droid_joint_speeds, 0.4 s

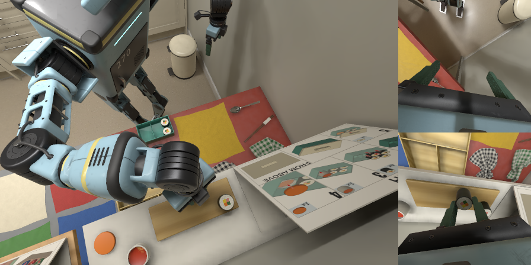R joints 135 45 -103 71 -84 94 -136, 585 -387 430, 24 -9 -97, 35 94 0, 35. L joints -22 134 29 130 109 -56 59, 358 267 231, 0 -1 -100, 1 100 -1, 110. Torso joints 484. Base. Camera 578 -406 964, -11 31 -94, 90 44 4

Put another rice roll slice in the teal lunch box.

[0.10, 0.23, 0.03, 0.59, 0.00, 0.08, 0.44, 0.70, 0.00, 0.00, 0.00, 0.00, 0.00, 0.00, 0.00, 0.00, 0.000, 0.000, 0.000, 0.000]
